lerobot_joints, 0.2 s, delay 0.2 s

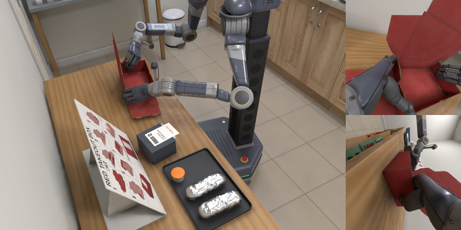R joints 55 25 -58 90 79 -67 -115, 526 -110 41, 68 31 -66, -22 95 22, 4, tips 16 38 122, 21 57 124, 4 58 124, -13 59 122, -27 62 110. L joints 74 43 -93 96 78 -40 32, 499 106 56, -2 -84 -54, -100 -4 9, 96, tips 18 37 106, 22 -128 108, 4 -130 108, -13 -131 104, -31 -125 84. Torso joints 586. Base. Camera 558 1266 916, -13 -73 -67, -97 24 -6
{"right_j1.pos": 55.2, "right_j2.pos": 25.2, "right_j3.pos": -58.4, "right_j4.pos": 89.6, "right_j5.pos": 79.4, "right_j6.pos": -66.9, "right_j7.pos": -115.2, "right_grip.pos": 4, "right_thumb_x.pos": 16.3, "right_thumb_y.pos": 38.5, "right_thumb_z.pos": 122.3, "right_index_x.pos": 20.8, "right_index_y.pos": 56.6, "right_index_z.pos": 124.4, "right_middle_x.pos": 4.4, "right_middle_y.pos": 57.8, "right_middle_z.pos": 124.4, "right_ring_x.pos": -12.5, "right_ring_y.pos": 58.7, "right_ring_z.pos": 122.1, "right_little_x.pos": -27.5, "right_little_y.pos": 62.2, "right_little_z.pos": 109.6, "left_j1.pos": 73.8, "left_j2.pos": 43.0, "left_j3.pos": -93.3, "left_j4.pos": 96.4, "left_j5.pos": 78.4, "left_j6.pos": -39.6, "left_j7.pos": 31.7, "left_grip.pos": 100, "left_thumb_x.pos": 17.6, "left_thumb_y.pos": 36.9, "left_thumb_z.pos": 105.8, "left_index_x.pos": 21.9, "left_index_y.pos": -127.8, "left_index_z.pos": 108.0, "left_middle_x.pos": 4.2, "left_middle_y.pos": -130.4, "left_middle_z.pos": 108.2, "left_ring_x.pos": -12.5, "left_ring_y.pos": -130.6, "left_ring_z.pos": 104.4, "left_little_x.pos": -30.6, "left_little_y.pos": -124.7, "left_little_z.pos": 83.8, "t1.pos": 586.5, "forward.pos": 0.0, "left.pos": 0.0, "turn_left.pos": 0.0}

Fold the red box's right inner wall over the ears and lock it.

{"right_j1.pos": 54.6, "right_j2.pos": 26.4, "right_j3.pos": -56.9, "right_j4.pos": 86.3, "right_j5.pos": 85.7, "right_j6.pos": -69.1, "right_j7.pos": -119.4, "right_grip.pos": 0, "right_thumb_x.pos": 20.3, "right_thumb_y.pos": 71.5, "right_thumb_z.pos": 104.2, "right_index_x.pos": 20.0, "right_index_y.pos": 39.5, "right_index_z.pos": 116.3, "right_middle_x.pos": 4.7, "right_middle_y.pos": 49.6, "right_middle_z.pos": 120.4, "right_ring_x.pos": -11.6, "right_ring_y.pos": 51.7, "right_ring_z.pos": 119.1, "right_little_x.pos": -26.8, "right_little_y.pos": 57.4, "right_little_z.pos": 108.4, "left_j1.pos": 74.6, "left_j2.pos": 41.4, "left_j3.pos": -94.3, "left_j4.pos": 95.5, "left_j5.pos": 78.7, "left_j6.pos": -37.8, "left_j7.pos": 27.9, "left_grip.pos": 100, "left_thumb_x.pos": -0.4, "left_thumb_y.pos": 28.9, "left_thumb_z.pos": 109.9, "left_index_x.pos": 20.9, "left_index_y.pos": -127.6, "left_index_z.pos": 108.7, "left_middle_x.pos": 3.8, "left_middle_y.pos": -130.2, "left_middle_z.pos": 108.6, "left_ring_x.pos": -12.6, "left_ring_y.pos": -130.6, "left_ring_z.pos": 104.4, "left_little_x.pos": -30.4, "left_little_y.pos": -124.6, "left_little_z.pos": 83.6, "t1.pos": 586.0, "forward.pos": 0.0, "left.pos": 0.0, "turn_left.pos": 0.0}
